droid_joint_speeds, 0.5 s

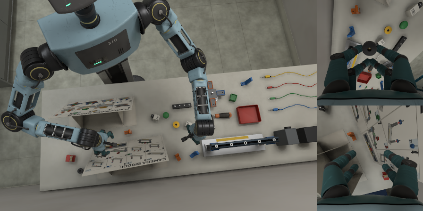R joints 17 53 -39 124 50 -89 90, 381 -208 251, 10 8 -99, 76 -65 2, 60, tips 19 -38 131, 19 38 131, -19 38 131, -19 -37 131. L joints 43 23 -39 73 41 -97 26, 544 205 241, 0 0 -100, -100 0 0, 25, tips 18 19 130, 19 -22 131, -19 -5 130, -19 5 130. Torso joints 931. Base. Camera 552 -18 1315, -20 12 -97, 47 88 1

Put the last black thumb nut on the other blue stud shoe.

[0.01, -0.01, 0.00, 0.00, 0.00, -0.01, 0.00, 0.46, 0.000, 0.000, 0.000, 0.000, 0.000, 0.000, 0.000, 0.000, 0.000, 0.000, 0.000, 0.000, 0.00, 0.00, 0.00, -0.01, 0.00, 0.00, -0.01, 0.91, 0.000, 0.000, 0.000, 0.000, 0.000, 0.000, 0.000, 0.000, 0.000, 0.000, 0.000, 0.000, 0.000, -0.040, -0.078, -0.060]
